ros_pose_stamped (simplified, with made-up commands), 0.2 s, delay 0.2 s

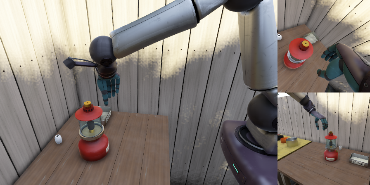R 582 -100 1143, 0 0 -100, 23 -97 0, 38, tips 14 20 124, 21 73 125, 4 73 126, -12 74 122, -27 76 110. Base. Camera 412 444 1457, 8 -88 -46, -100 -9 1
pose: {position: {x: 0.5819, y: -0.1000, z: 1.1428}, orientation: {x: 0.994, y: 0.114, z: 0.000, w: 0.001}}
gripper: {position: 0.0382}
thumb: {thumb_x: 0.0145, thumb_y: 0.0202, thumb_z: 0.1243}
index: {index_x: 0.0209, index_y: 0.0733, index_z: 0.1252}
middle: {middle_x: 0.0040, middle_y: 0.0734, middle_z: 0.1255}
ring: {ring_x: -0.0124, ring_y: 0.0743, ring_z: 0.1218}
little: {little_x: -0.0274, little_y: 0.0760, little_z: 0.1096}
base: {forward: 0.0000, left: 0.0000, turn_left: 0.000}

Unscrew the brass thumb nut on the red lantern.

pose: {position: {x: 0.5782, y: -0.0990, z: 1.1449}, orientation: {x: 0.994, y: 0.114, z: 0.001, w: 0.002}}
gripper: {position: 0.0386}
thumb: {thumb_x: 0.0146, thumb_y: 0.0198, thumb_z: 0.1244}
index: {index_x: 0.0209, index_y: 0.0734, index_z: 0.1252}
middle: {middle_x: 0.0041, middle_y: 0.0737, middle_z: 0.1257}
ring: {ring_x: -0.0125, ring_y: 0.0744, ring_z: 0.1218}
little: {little_x: -0.0273, little_y: 0.0758, little_z: 0.1096}
base: {forward: 0.0250, left: -0.0096, turn_left: 0.000}
